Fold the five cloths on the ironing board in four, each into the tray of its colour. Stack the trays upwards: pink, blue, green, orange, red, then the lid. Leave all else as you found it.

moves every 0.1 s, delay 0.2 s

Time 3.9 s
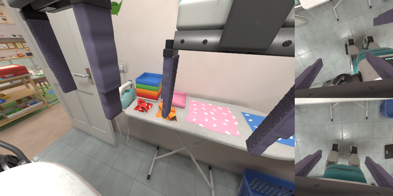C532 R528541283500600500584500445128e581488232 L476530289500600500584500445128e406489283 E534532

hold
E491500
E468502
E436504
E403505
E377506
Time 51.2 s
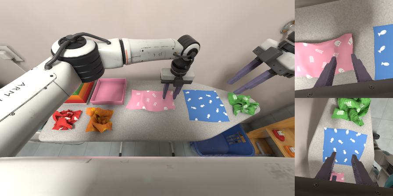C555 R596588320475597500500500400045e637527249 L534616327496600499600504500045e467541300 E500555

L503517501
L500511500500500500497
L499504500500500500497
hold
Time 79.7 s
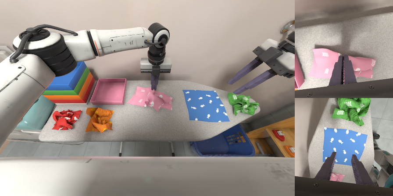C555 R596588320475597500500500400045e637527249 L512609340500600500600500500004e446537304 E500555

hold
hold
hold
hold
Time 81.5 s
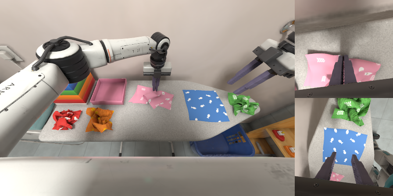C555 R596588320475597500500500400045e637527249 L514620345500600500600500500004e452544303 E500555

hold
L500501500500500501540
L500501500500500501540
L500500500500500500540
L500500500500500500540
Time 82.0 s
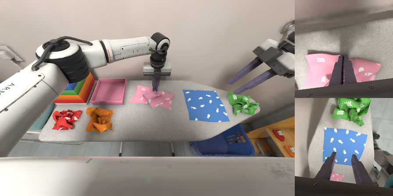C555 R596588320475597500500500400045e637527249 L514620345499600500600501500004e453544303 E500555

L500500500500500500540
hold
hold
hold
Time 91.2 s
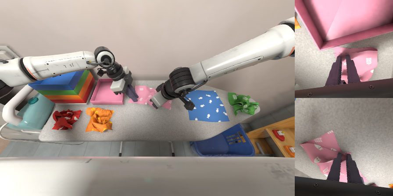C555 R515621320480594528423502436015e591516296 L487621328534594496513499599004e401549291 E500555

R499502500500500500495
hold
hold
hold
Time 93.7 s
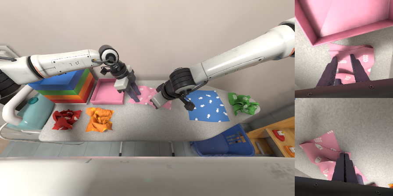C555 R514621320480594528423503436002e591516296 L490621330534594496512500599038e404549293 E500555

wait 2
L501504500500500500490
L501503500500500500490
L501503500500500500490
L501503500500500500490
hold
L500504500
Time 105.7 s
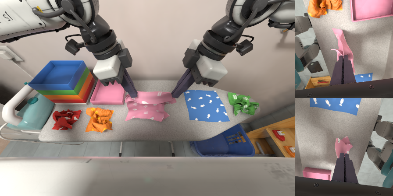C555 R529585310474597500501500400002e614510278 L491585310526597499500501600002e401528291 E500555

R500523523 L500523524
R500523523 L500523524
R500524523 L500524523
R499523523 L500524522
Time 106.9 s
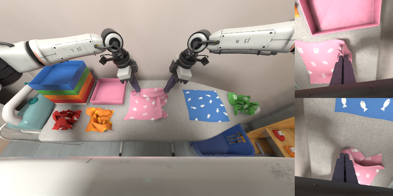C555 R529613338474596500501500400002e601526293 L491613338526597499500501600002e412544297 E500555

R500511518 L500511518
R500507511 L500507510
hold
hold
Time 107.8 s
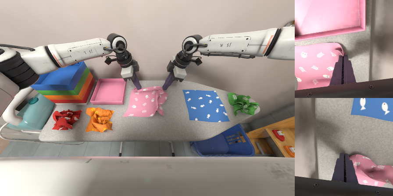C555 R528619346473596500500500400002e597530296 L491618347526597500500500600002e416546299 E500555

hold
L500500500
hold
hold
hold
R500500500500500500528 L500501500500500500528
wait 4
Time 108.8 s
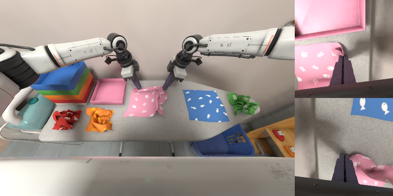C555 R528619346473596500500500400002e597530296 L491618346526597500500500600002e416546299 E500555

hold
R500500500
hold
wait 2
R501487500 L499488500
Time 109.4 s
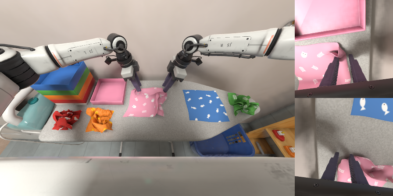C555 R529619346474596500500500400030e597530296 L491618346526597500500500600030e416546299 E500555

R502475500 L497476500
R502472499 L496473499
R501476495 L496476496
R500479485 L494480485
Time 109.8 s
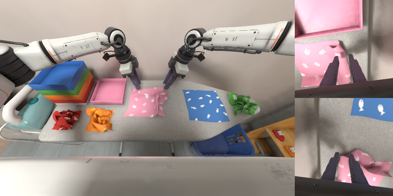C555 R529609346473596501500501400030e599527295 L490609346526597500500500600030e415543299 E500555

R500481474 L493482473
R501484464499500499500 L491485464
R500488459499500499503e516485485 L490489459500500499503
R500494460e516488485 L490495460
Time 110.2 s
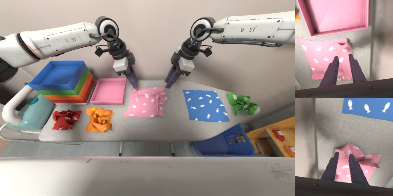C555 R529602336474597500500500400030e604521290 L487602336526597500500500600030e406539295 E500555

R500498464499499500504e514493487 L491499463499500500504
R500502467e511496490 L493502466
R500504468499500500500 L493504468
R500505470 L493505470
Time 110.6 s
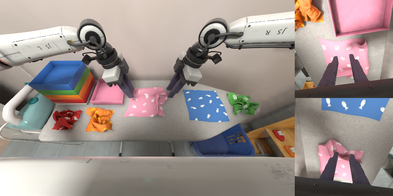C555 R529601318474597500501500400034e610517284 L483601318526596501500499600034e396538288 E500555

R500506474 L494506474
R500504485500500500503 L496505485500500500503
hold
hold
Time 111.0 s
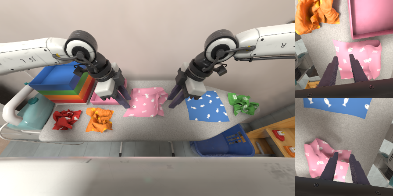C555 R529603309474597500500500400037e614517282 L481603309526596501499499600037e392539285 E500555

hold
R493507500499500497500 L502505500
R486513500499500494500 L503511499499500500500
R484518501500500492500 L502516500
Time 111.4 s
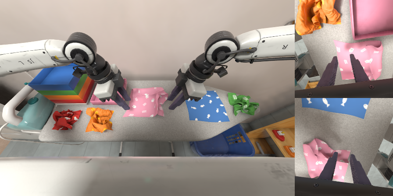C555 R528604309476597500500500400037e611517283 L481604309526597501500499600037e392540285 E500555

R486521501500500491500 L502519500
R490523500500500493500e470500518 L502521499e503506502
R493523500500500496500 L500522500500500501500
R496523500 L500522500
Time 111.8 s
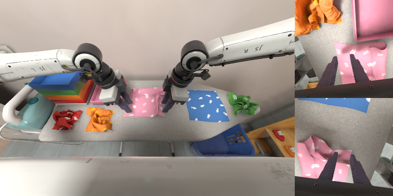C555 R523613309488599499500499400037e597516293 L482612308526597500499500600037e393543286 E500555

R497521500 L500521500
R498512500 L500513500
hold
R500500500501500500497
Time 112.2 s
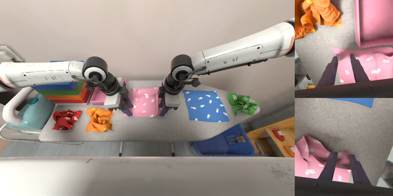C555 R521621309489599499500499400037e594520296 L482621308525597499500501600037e394546286 E500555

R500500500500500500509
R500500500
hold
hold
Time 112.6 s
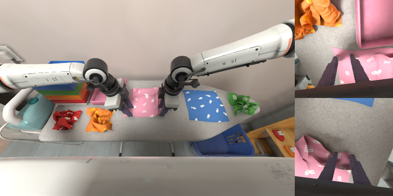C555 R521621309489599499500499400034e594520296 L482621308525597500500500600037e394546286 E500555

hold
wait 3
R500501500 L501501500
R500502500 L501502500
hold
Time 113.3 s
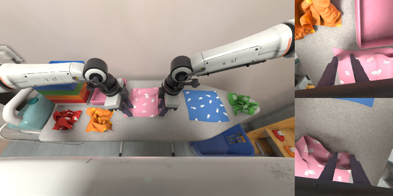C555 R521621309489599499500499400036e594520296 L482621308525597500500500600037e394547286 E500555

R500501500
L500501500
R500501500
hold
L500500500500500500497
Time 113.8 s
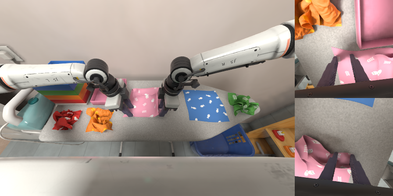C555 R521622309489599499500499400036e593520296 L482621308525597500500500600037e394547286 E500555

hold
hold
hold
hold
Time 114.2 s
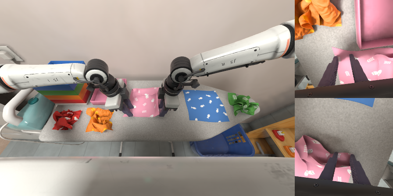C555 R521622309489599499500499400036e593520296 L482621308525597500500500600034e394547286 E500555

R500501500500500500490 L500501500500500500490
R500501500500500500490
R500502500500500500490 L500502500
hold
R500502500500500500497
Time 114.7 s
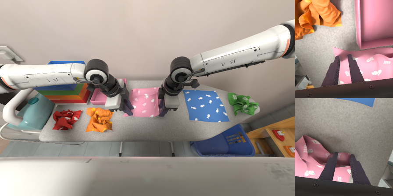C555 R521622309489599499500499400026e593520296 L482621309525597500500500600024e394547286 E500555

L501502500
hold
hold
R500501500500500500490 L501502500500500499490
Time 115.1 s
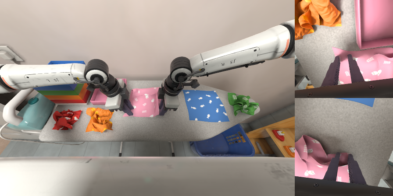C555 R521622309489599499500499400024e593520296 L482621309525597500499500600024e394547286 E500555

R500501500500500500490 L500502500500500499490
R500502500500500500497 L500502500499500500490
hold
L500502499500501500497
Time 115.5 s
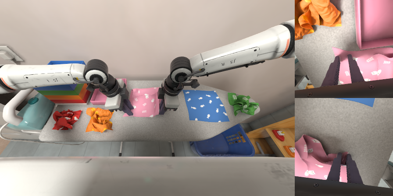C555 R521622309489599499500499400013e593520296 L482621309526597500499501600015e394547286 E500555

L500503499
L500503499
hold
R500502499500500500494 L500503499499500500494
R500502499500500500494 L500503499499500500494
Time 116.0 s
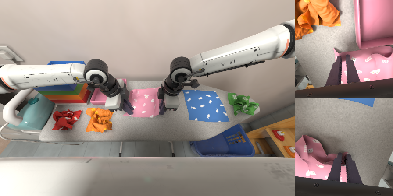C555 R521622309489599499500499400013e593520296 L482621309526597500500500600013e394547286 E500555

R500502500500500500494
hold
R500502500499500500495
hold
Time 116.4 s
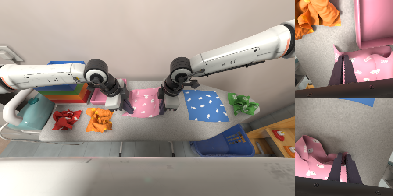C555 R521622309489599500500500400004e593520296 L482621309526597500500500600005e394547286 E500555

hold
hold
L500502499
hold
L500503499
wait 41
R500501500 L500501499
R500499500 L500499499
R500498500 L500498500500500500495
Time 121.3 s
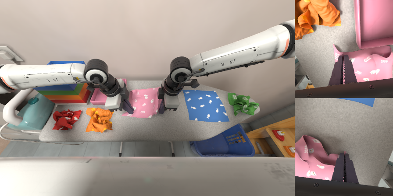C555 R521622309489599499500499400003e593520296 L482621309526597500500500600005e394547286 E500555

R500496500 L500496500
R500494500 L500493500
R500493500 L500492500
R500495500
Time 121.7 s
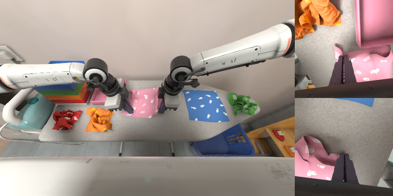C555 R521620309489599499500499400003e594519295 L482619308526597500500500600002e393546286 E500555

hold
L500500500
hold
hold
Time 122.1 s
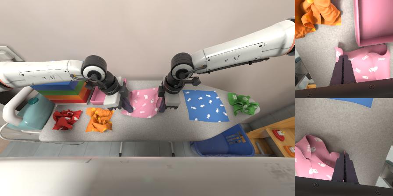C555 R521619309489599499500499400003e594519295 L482618308526597500500500600002e393546286 E500555

hold
R505491499501500502500 L501491501
R511482499501500504500 L502482501
R513477500500500506500 L503478500
R513476500500500506500 L503477500500499501500
R513474500500500506500 L503475501
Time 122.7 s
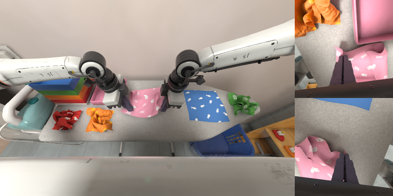C555 R525612309484599500500500400003e602517290 L483612309526597500500500600002e394543286 E500555

R512472499500500506500 L503473500
R512470498500500505500 L503471499
R511470497500500503500e517492480 L503469498
R511469494e513489482 L503469495
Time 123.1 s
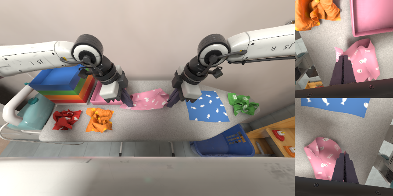C555 R529602309476597500500500400003e614516281 L484602309525597500499500600002e395538287 E500555

R511468491e512490482 L503469491
R511468488 L504468488
R510469486 L503468486e502481499
R508469486 L502468485e501480498
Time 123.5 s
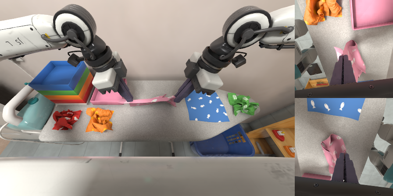C555 R534587306474596501500501400003e620512273 L486587306526597500499500600002e396531288 E500555

R506470485 L500470485e502483498
R504471485 L499472485e503484498
R502473484 L499474484
R501475484 L499476484
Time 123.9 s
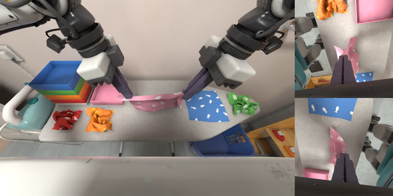C555 R537574299474596501500501400003e623508266 L487574300526597500499500600002e397523287 E500555

R501477483 L499477483
R501479483 L499479483
R501482485 L499482485
R501489491 L499490491
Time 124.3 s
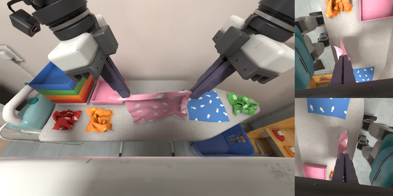C555 R537562291474597501500501400003e624505262 L487562291526597500499500600002e398517285 E500555

hold
hold
L498501501
hold
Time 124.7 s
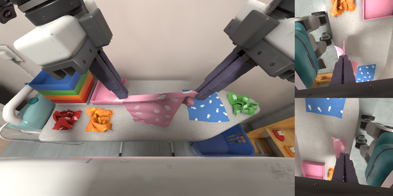C555 R537559288474597500501500400003e624505261 L487559289526597500499500600002e398516285 E500555

hold
hold
hold
hold
